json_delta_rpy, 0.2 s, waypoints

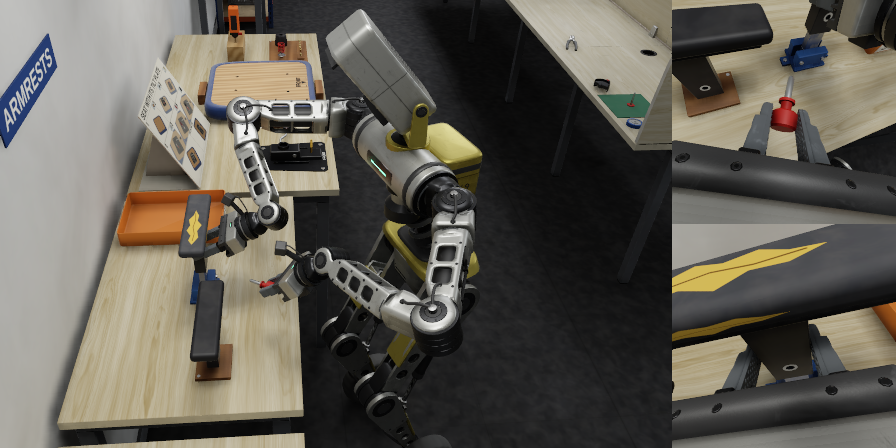R 524 -144 152, 84 -31 -44, -35 -94 0, 50. L 412 61 154, 48 -57 -67, -77 -64 0, 26. Base. Camera 744 1082 1171, -34 -71 -61, -91 42 2

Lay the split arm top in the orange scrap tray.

{"right": {"position": {"x": 0.0, "y": 0.0, "z": 6.0}, "grip": 0.36}, "left": {"position": {"x": -0.1, "y": 0.1, "z": 0.1}, "grip": 0.00}, "base": {"forward": -0.1, "left": 0.0, "turn_left": 0.0}}
